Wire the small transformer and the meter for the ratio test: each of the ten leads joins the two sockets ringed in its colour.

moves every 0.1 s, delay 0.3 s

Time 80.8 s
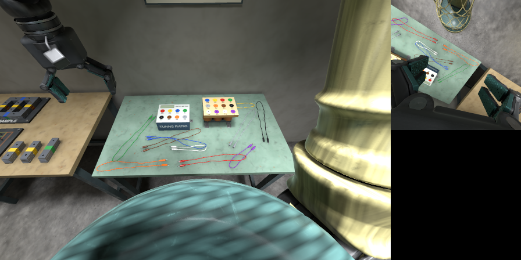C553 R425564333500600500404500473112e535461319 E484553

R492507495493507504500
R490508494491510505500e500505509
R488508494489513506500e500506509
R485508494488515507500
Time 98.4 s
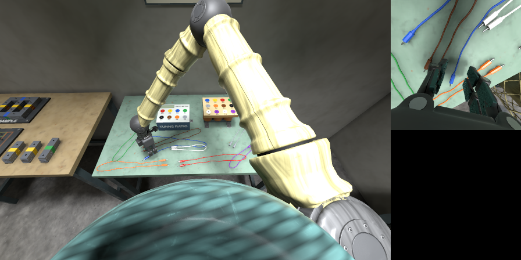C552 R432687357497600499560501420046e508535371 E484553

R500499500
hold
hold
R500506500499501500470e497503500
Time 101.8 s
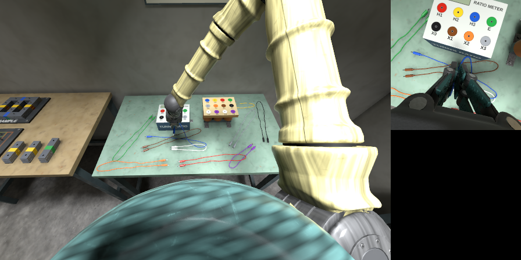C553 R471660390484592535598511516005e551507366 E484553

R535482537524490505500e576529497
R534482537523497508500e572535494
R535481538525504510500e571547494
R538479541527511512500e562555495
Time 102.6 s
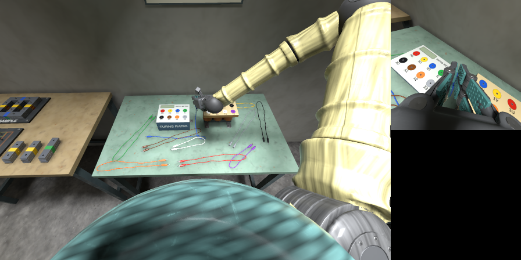C553 R502643422466546582592500538005e608535362 E484553

R519501519518517502500
R511512510
R505518504
R501516501500501500500
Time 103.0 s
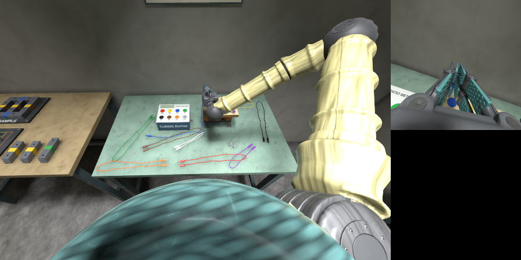C553 R516636435493507600600500507005e605549368 E484553

R499511499500501500500
hold
hold
hold
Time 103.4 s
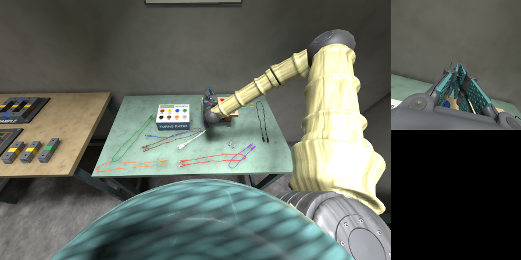C553 R518643437498503600600500502005e602554370 E484553

R500504500
R499508499
R499507499
R499504500
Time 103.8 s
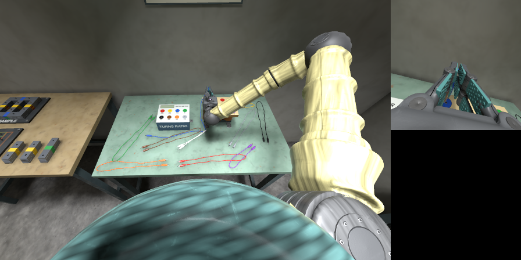C553 R518644437498503600600500502005e602555371 E484553

R499504500
R499504499
R499504499
hold
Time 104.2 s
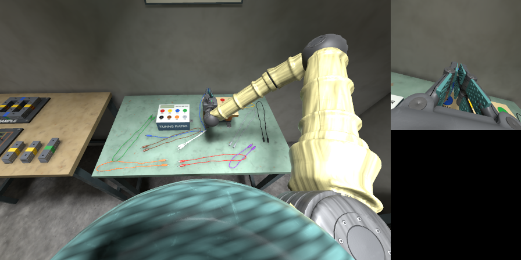C553 R518647437498503600600500502005e601557371 E484553

hold
R500501500
R500498500
R500492499
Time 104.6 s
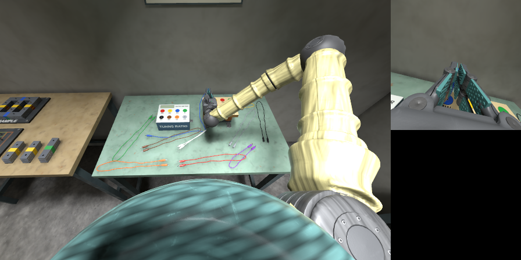C552 R518647437499502600600500501005e600557372 E484553

R499488499
hold
R499499500
hold
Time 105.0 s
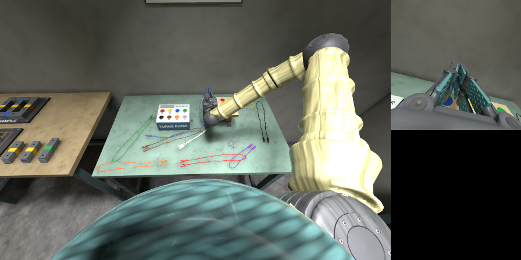C553 R518645437498503600600500502005e601556371 E484553

R500501500501500500500
hold
hold
hold
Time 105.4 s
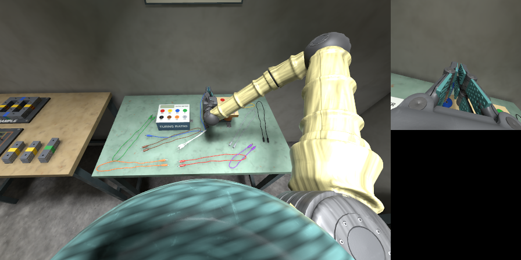C553 R518644437498503600600500502005e602555371 E484553

hold
hold
R499499500
hold
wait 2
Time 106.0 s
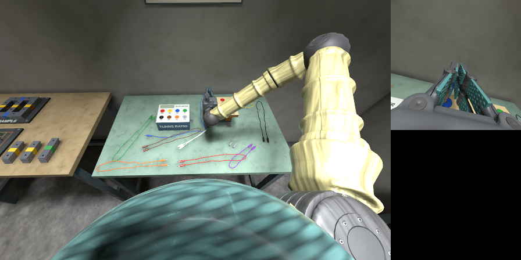C553 R518644437498502600600500502005e602556371 E484553

R500503499
R500506499500499499500
R499506500
R499504500
R500504499
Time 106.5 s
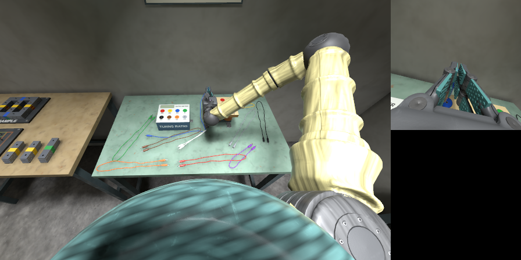C553 R518645437498502600600500502005e601556371 E484553

R500504499
R500504499
hold
hold
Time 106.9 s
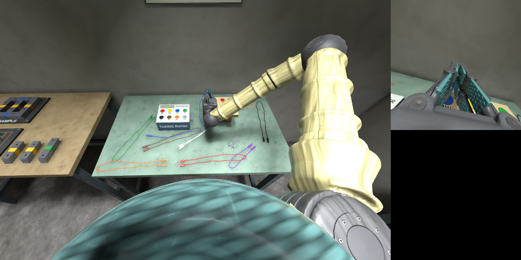C553 R518647437497502600600500503005e601557371 E484553

R500503501
R499501501
hold
R498501500499500500500
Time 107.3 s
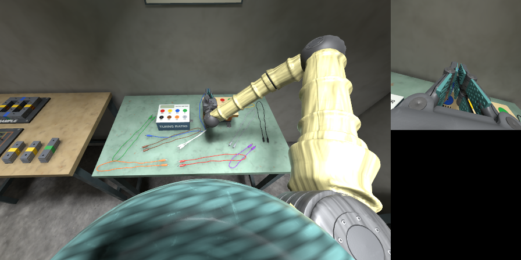C552 R518647437497502600600500503005e601558372 E484553

R499501498
hold
R500501498
R501501498
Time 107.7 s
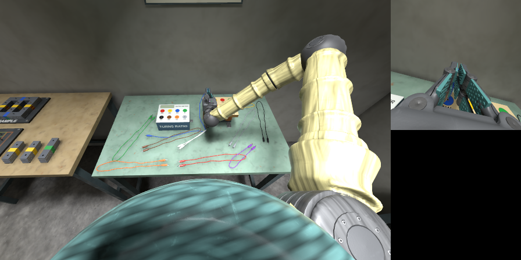C553 R517647437498503600600500502005e601557372 E484553

hold
R501501499
R501501500
R500501501
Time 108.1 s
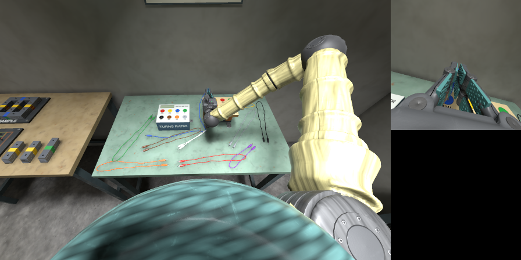C553 R518647437497502600600500503005e601557371 E484553

hold
R498500501
R498500500
R499500499
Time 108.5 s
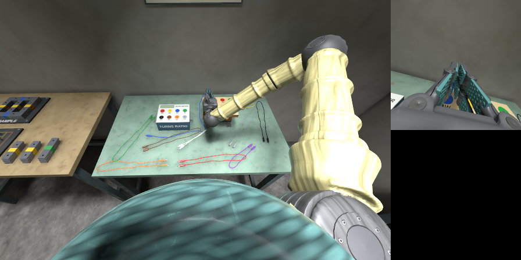C553 R518647437498503600600500503005e601557371 E484553

R500501499
R500502499e497499501
hold
R499501499
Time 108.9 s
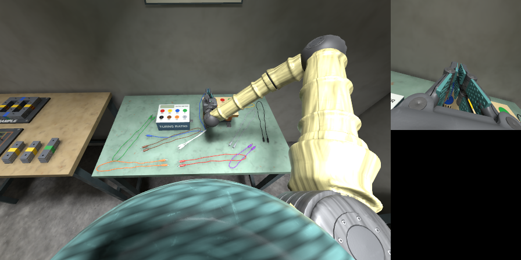C553 R518647437498503600600500502005e601557371 E484553

hold
hold
R500504499
R500508499
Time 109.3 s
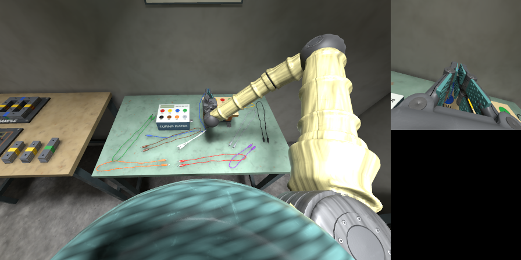C553 R518647437498502600600500502005e600557372 E484553

R500510499498500500500
R500511500
R500512500497500500500
R500512500496500500500
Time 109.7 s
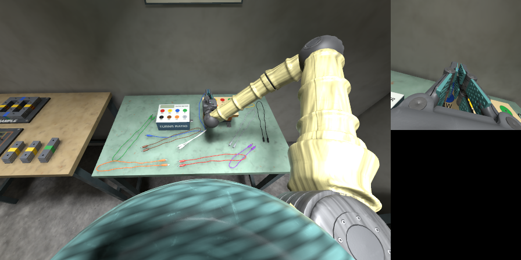C552 R518649437498502600600500502005e600558372 E484553

R500510500
hold
hold
hold
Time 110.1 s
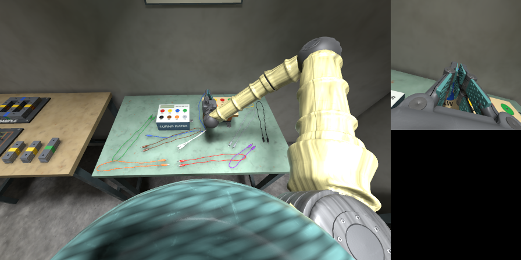C552 R518650438498503600600500502005e599559373 E484553

R500511499496500499500
R500512499
hold
R500513500
R500513500495499500500
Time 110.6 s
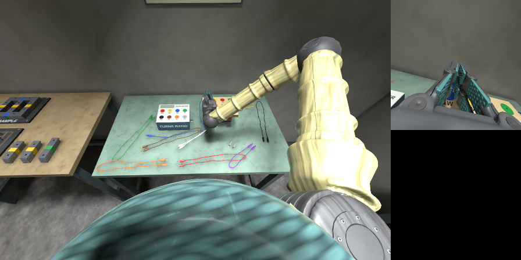C552 R517650438498503600600499502005e599559373 E484553

hold
hold
R500506500498500500500
R500500500500500500500
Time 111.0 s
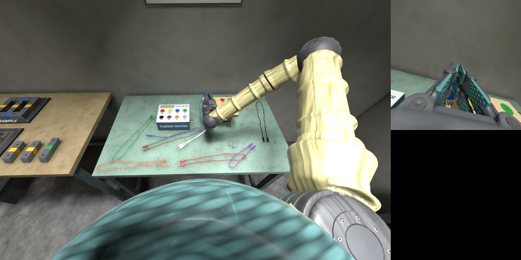C552 R517650438498504600600500502005e599559373 E484553

R500499500
hold
R499498500501500500500
hold
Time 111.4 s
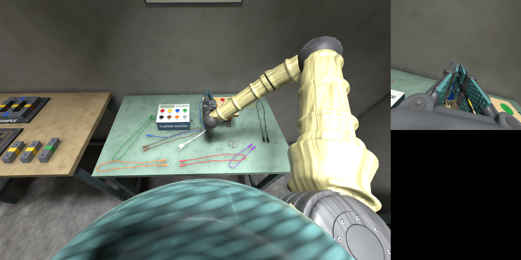C553 R518650437498503600600499502005e599559372 E484553

hold
R500498500501500500512
hold
hold
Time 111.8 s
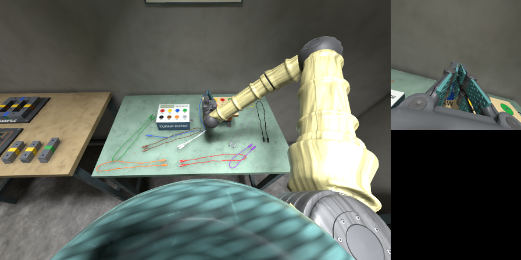C553 R518650437498504600600499502005e599559372 E484553

R499501499
R499501498
R500500491
R501499482
